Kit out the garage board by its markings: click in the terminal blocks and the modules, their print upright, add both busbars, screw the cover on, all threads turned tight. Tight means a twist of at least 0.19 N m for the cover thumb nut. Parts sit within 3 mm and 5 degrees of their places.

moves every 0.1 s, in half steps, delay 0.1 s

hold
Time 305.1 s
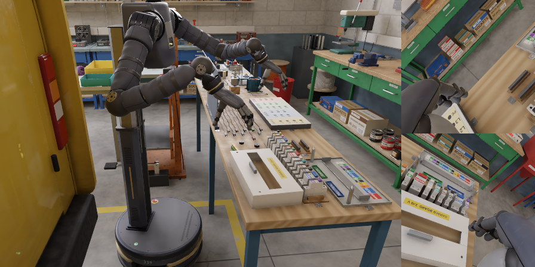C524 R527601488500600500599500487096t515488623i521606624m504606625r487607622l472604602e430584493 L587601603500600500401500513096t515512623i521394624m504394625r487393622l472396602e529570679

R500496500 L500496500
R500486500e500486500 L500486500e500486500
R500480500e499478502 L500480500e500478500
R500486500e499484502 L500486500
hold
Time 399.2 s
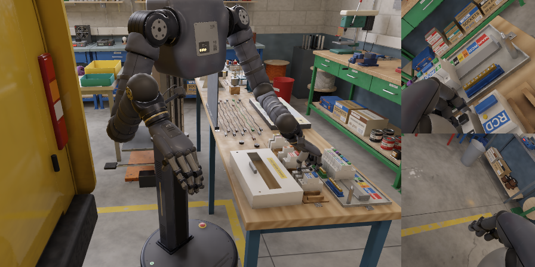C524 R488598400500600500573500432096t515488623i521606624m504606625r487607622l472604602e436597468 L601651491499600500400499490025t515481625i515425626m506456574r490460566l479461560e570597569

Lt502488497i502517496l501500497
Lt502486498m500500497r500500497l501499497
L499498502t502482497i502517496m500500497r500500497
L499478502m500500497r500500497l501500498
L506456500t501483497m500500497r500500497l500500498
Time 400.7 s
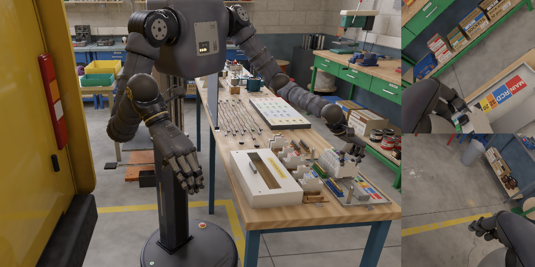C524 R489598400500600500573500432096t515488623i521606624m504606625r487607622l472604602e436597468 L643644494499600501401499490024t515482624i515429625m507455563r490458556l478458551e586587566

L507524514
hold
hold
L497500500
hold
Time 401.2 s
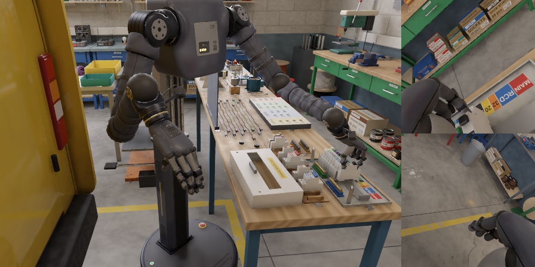C524 R488598400500600500573500432096t515488623i521606624m504606625r487607622l472604602e436597468 L644648496499600500401499490024t515482624i515429625m506455563r490457556l478458551e586587566

hold
L499500502
L498502506
L495506509498502499500
L496506507
L498508506
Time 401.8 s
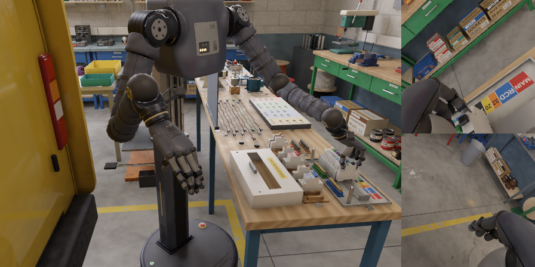C524 R488598400500600500573500432096t515488623i521606624m504606625r487607622l472604602e436597468 L644649497500600500400500491024t515482624i515429625m506455563r490457556l478458551e585587568

L499510502
L500512500
L500510500
L499510502
L497514503
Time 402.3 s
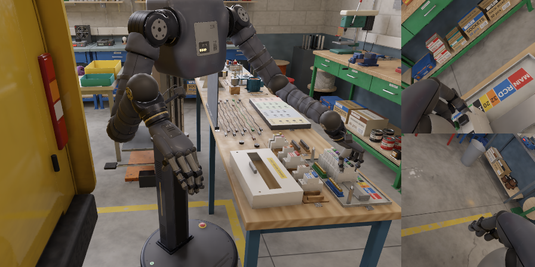C524 R488598400500600500573500432096t515488623i521606624m504606625r487607622l472604602e436597468 L643651497500600500400500491024t515482624i515429625m506455563r490457556l478458551e585588568

L496518505
L496522505
L496526505
L496530505
L495532506
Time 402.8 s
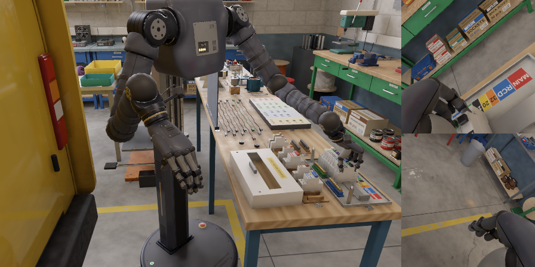C524 R488598400500600500573500432096t515488623i521606624m504606625r487607622l472604602e436597468 L643652497501600499400501491024t515482624i515429625m506455563r490457556l478458551e584588568

L492534506
L492538506
L491540508
L504502498500500500500
hold
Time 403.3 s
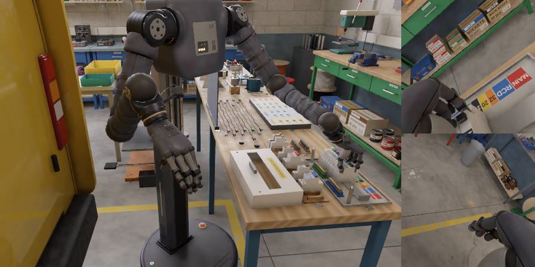C524 R488598400500600500573500432096t515488623i521606624m504606625r487607622l472604602e436597468 L643653497501600498400501491024t515480624i515427625m506455563r490457556l478458551e584588567

hold
hold
Li502514497
hold
Lt501488498i501510498
